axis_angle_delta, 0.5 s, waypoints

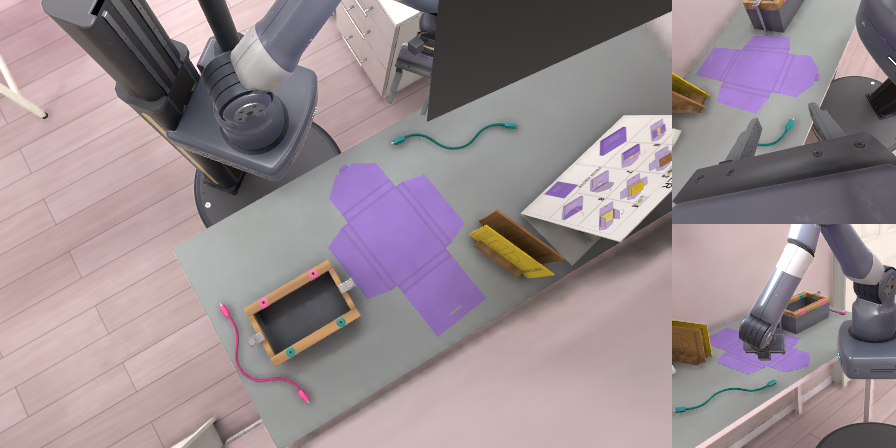R 386 161 151, 0 -75 -66, -100 1 0, 70. Camera 396 -321 1142, -7 16 -99, 94 35 -1

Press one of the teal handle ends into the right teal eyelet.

position: 2.5 -1.5 -6.2; rotation: 0.03 0.00 -1.00 33.9
